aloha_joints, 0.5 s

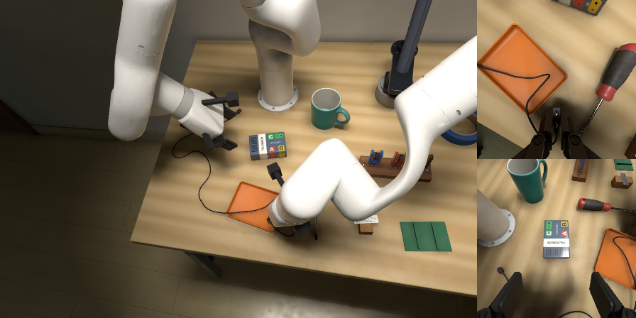R joints -17 21 -25 129 -154 -67 10, 281 -398 900, -19 54 -82, 95 32 0, 89. L joints 49 49 1 73 16 60 -101, 447 -207 843, -21 -16 -97, -62 79 0, 10. Camera 714 -129 1615, -43 -27 -86, -29 95 -15
[0.854, 0.857, 0.020, 1.269, 0.286, 1.049, -1.756, 0.11, -0.302, 0.365, -0.435, 2.247, -2.680, -1.177, 0.176, 1.00]

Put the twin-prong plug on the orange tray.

[0.999, 0.849, -0.059, 1.321, 0.353, 0.860, -1.225, 0.00, -0.302, 0.365, -0.435, 2.247, -2.680, -1.177, 0.176, 1.00]
